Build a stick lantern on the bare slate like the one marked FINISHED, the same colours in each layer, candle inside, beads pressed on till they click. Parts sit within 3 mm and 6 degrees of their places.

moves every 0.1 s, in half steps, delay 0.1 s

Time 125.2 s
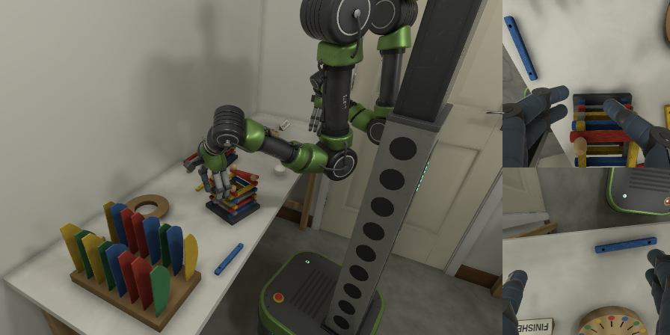C530 R586616572500600501456501410126t500425645i512574647m488574647e630589493 L482614412500600501432499574036t500527646i512474647m488473647e566589431

L550562351497458499500t500496499i500503499m500503499
L548572365497464499500t500499500i500501500m500501500
L544580383497472499500t500496499i500503499m500503499
L534580416497482499500i500502500
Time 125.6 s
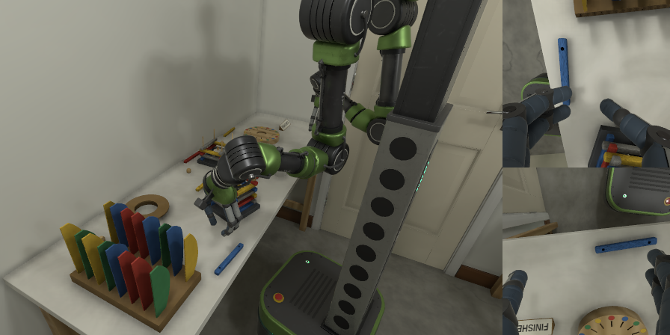C530 R586616572500600501456501410126t500425645i512574647m488574647e630589493 L489623390500600501418500557031t500524645i512476646m488476646e563589438

L523574445t500501500i500501500m500501500
L514552472t500502501
L506528487498498501500
hold
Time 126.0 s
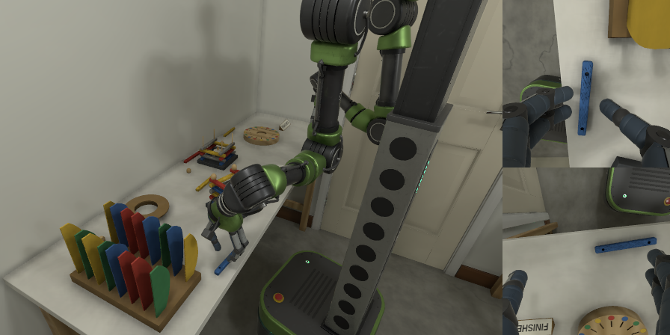C530 R586616572500600501456501410126t500425645i512574647m488574647e630589493 L493634381501600500415500552030t500524645i512477646m488477646e560589439

hold
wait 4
L501502502
hold
hold
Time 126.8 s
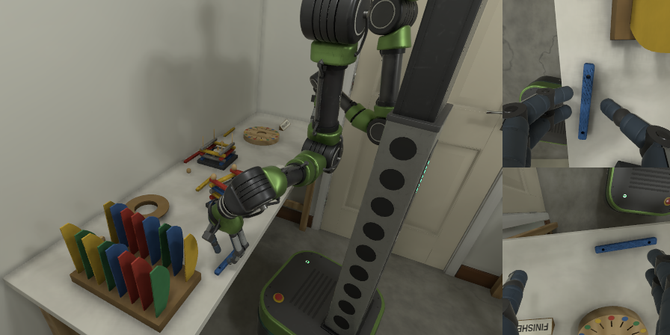C530 R586616572500600501456501410126t500425645i512574647m488574647e630589493 L493634380500600500414500552030t500524646i512477646m488477646e560589439

hold
L504508505500498500500
L508516510
L508526512
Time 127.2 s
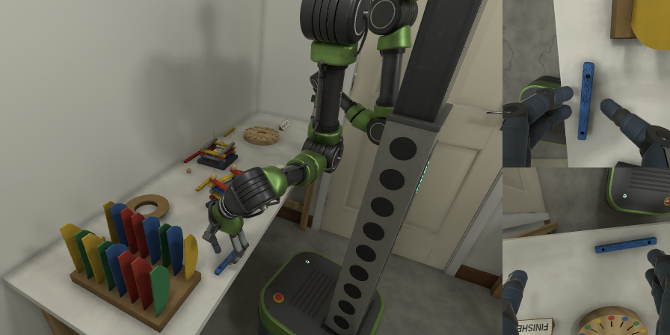C530 R586616572500600501456501410126t500425645i512574647m488574647e630589493 L493635381500600500414500551030t500524646i512477646m488477646e560589439

L505532509
L504534505
L503530501t500495500i500503500m500504500
L502520499i500504500
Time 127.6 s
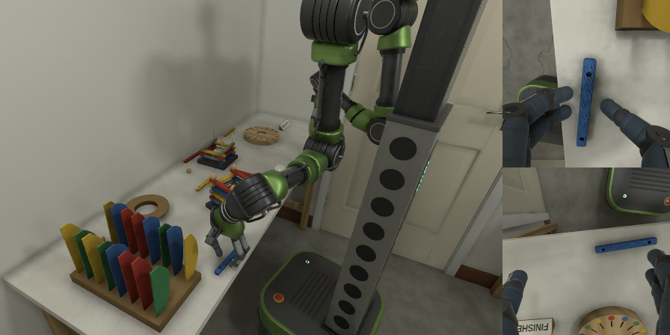C530 R586616572500600501456501410126t500425645i512574647m488574647e630589493 L494640383500600500414500551030t500524646i512478646m488477646e562589441

Lt500494500i500504500m500504500
Lt500494500i500504500m500504500
Lt500494500i500504500m500504500
Lt500494500i500504500m500504500
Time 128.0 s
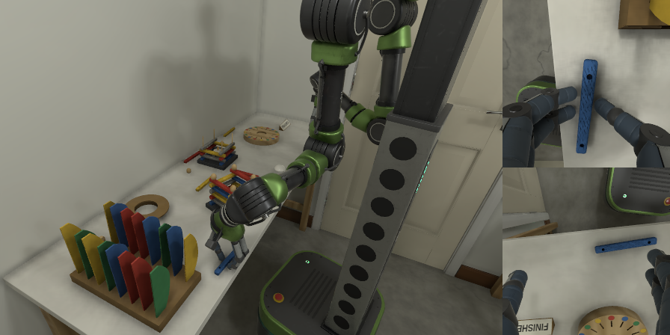C530 R586616572500600501456501410126t500425645i512574647m488574647e630589493 L494642382500600500414500551018t500517646i512482646m488482646e562589441

Lt500494500i500504500m500504500
Lt500494500i500504500m500504500
Lt500496498i500502499m500502499
Lt500489494i500508497m500508497
Lt500482490i500514494m500514494
